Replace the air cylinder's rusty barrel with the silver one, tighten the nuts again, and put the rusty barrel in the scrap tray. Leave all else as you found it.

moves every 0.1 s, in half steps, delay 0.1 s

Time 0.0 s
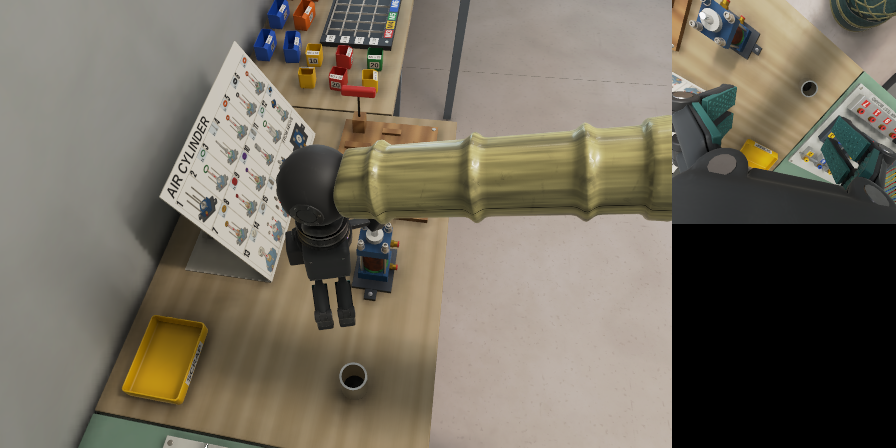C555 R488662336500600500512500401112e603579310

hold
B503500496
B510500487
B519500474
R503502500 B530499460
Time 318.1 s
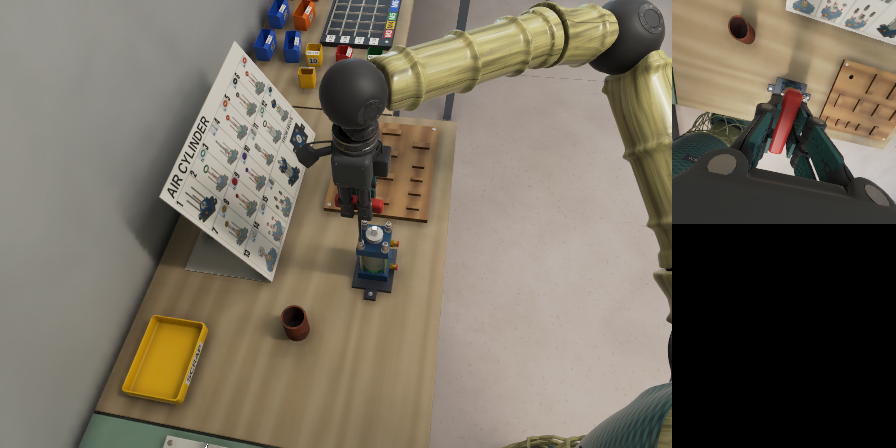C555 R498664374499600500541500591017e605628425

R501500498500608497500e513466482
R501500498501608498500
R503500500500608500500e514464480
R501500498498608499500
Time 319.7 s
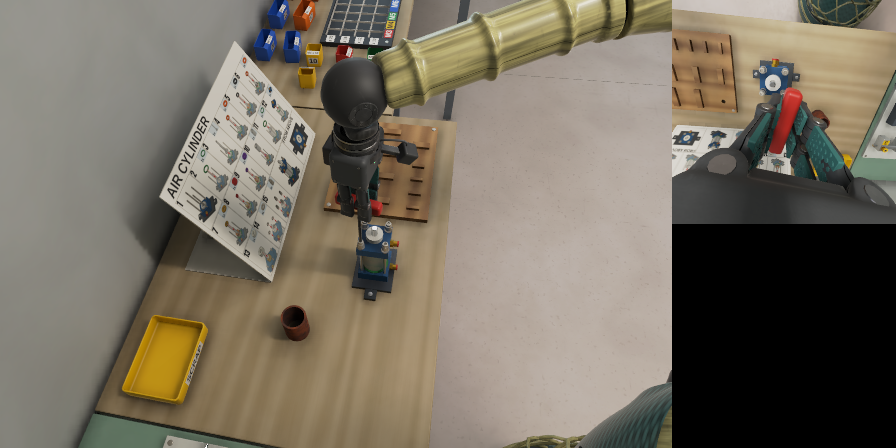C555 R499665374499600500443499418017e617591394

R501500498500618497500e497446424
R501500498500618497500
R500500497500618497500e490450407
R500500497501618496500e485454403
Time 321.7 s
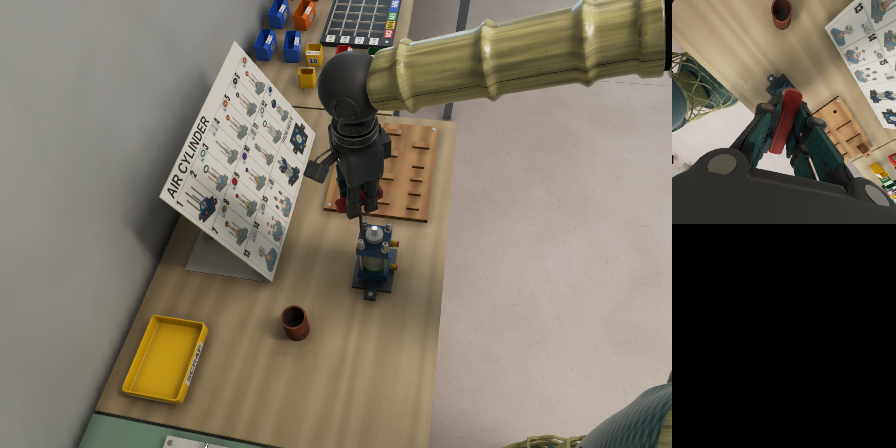C555 R499662374500600500446500584017e611569349

R498500499497384500500e526532611
R500500500500382500500
R500500500500382500500e515542605
R498500499499382502500
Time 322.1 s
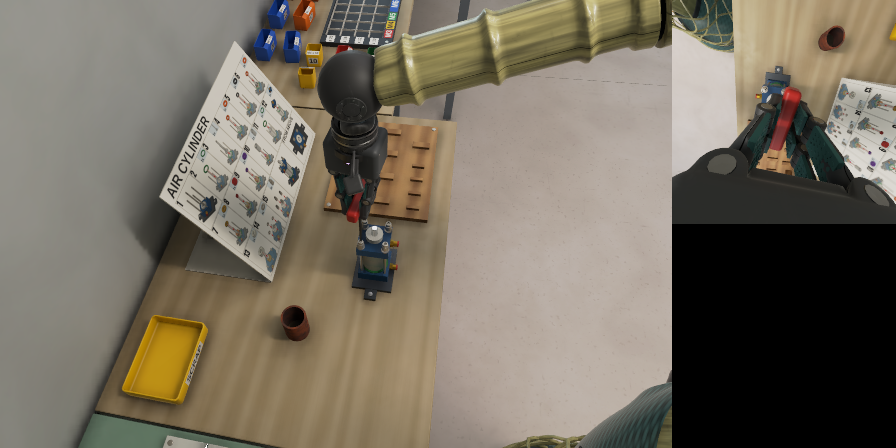C555 R498661374500600501401500512017e616577371

R497500500497384500500e506550597
R498500499498382499500
R498500499500382500500e499554584
R500500497499382502500
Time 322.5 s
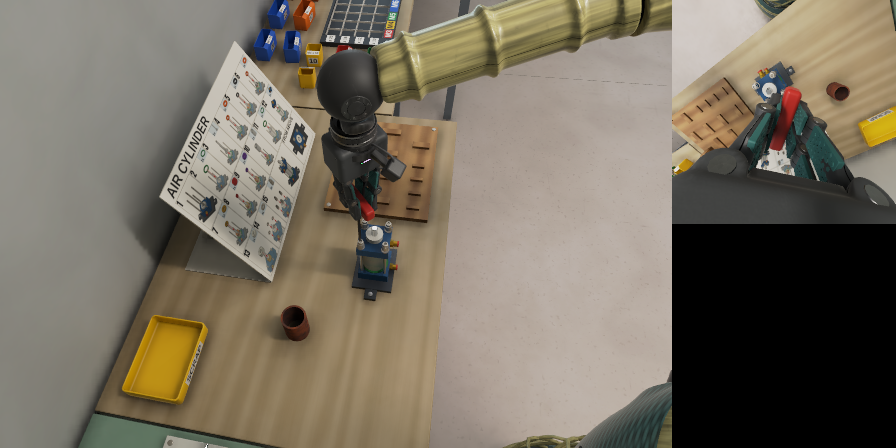C555 R498661373500600500428500431017e616588391

R500500500499382502500e496556570
R500502500500382500500
R498500499500386500500e489552556
R500500497500388500500
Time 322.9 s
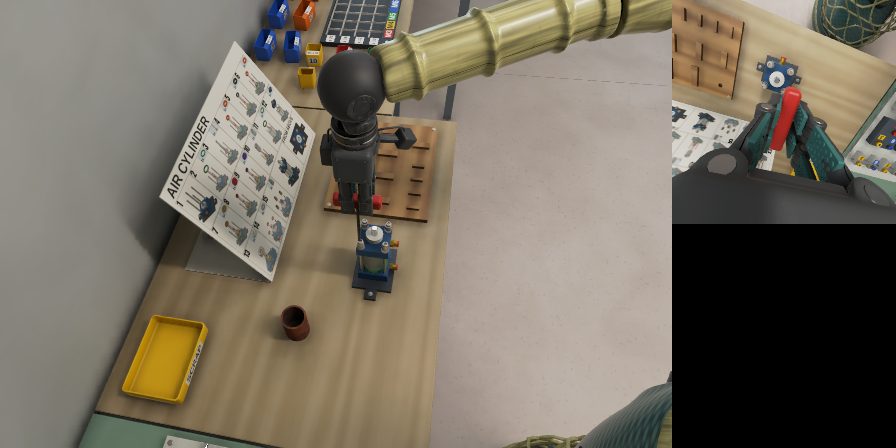C555 R498661374500600500506500400017e615599404

R500500500500388500500e485550548
R498500499500386500500
R498500499497386500500e485548540
R500500497498388499500
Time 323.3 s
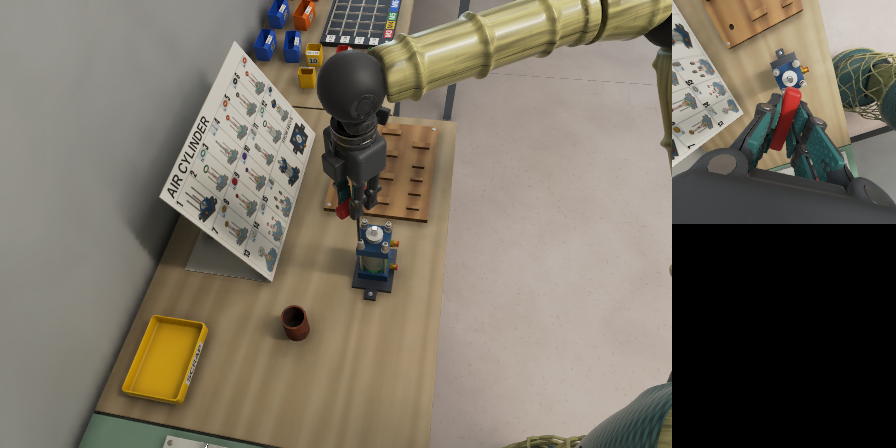C555 R498661374500600500579500438017e612609413

R500500500500388500500e486544532
R500500497499388502500
R498502499499390502500e484544528
R498500499500392500500
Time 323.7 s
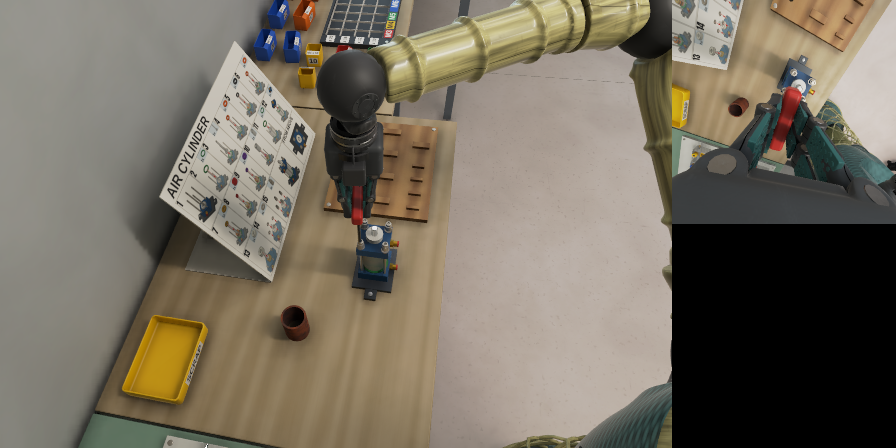C555 R498661373500600500599500517017e608619420

R498500499500392500500e482538521
R500500497500392500500
R500500500500392500500e483538520
R500500500500392500500
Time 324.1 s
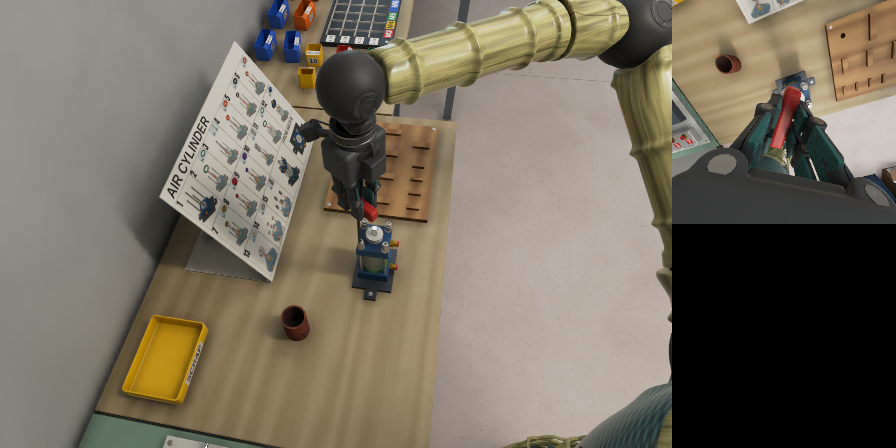C555 R498661373500600500556500583017e605626424

R498502499500396500500
R500500497499412502500e487530512
R500500497499430502500
R500504500498454499500
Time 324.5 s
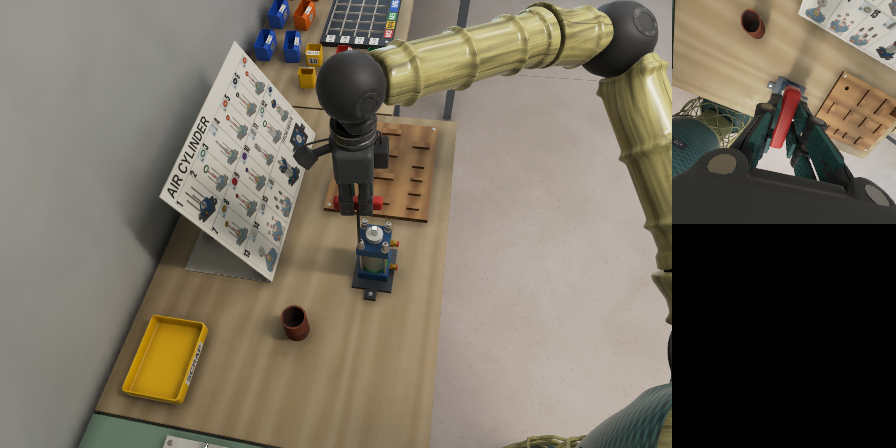C555 R498661373500600500493500600017e602633427

R498506499500474500500
R500510497
R498514499
R498518499498500499500
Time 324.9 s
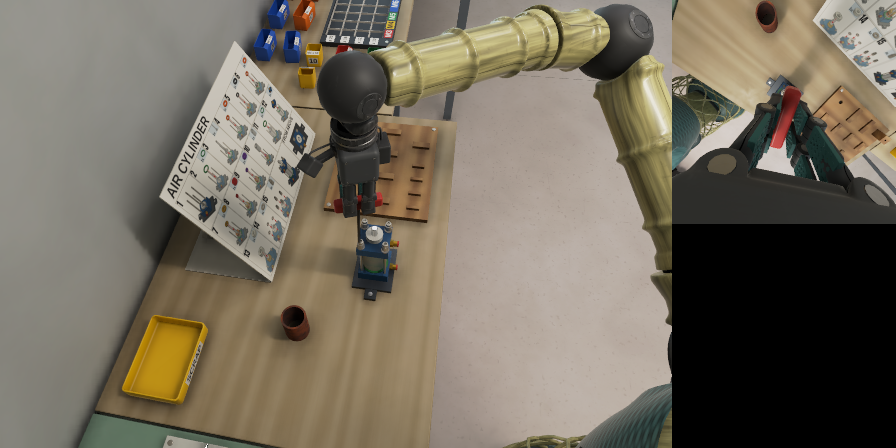C555 R498661373499600500481500598017e602633427

R498520499
R498524499
R497526500
R497528500
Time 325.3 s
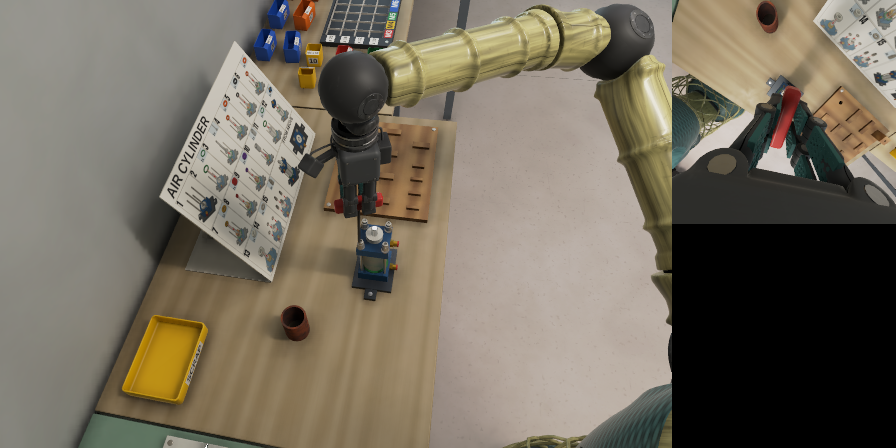C555 R498661373499600500481500598017e602633427

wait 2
R497520500
R497512500
R497504500
R497498500e494502500
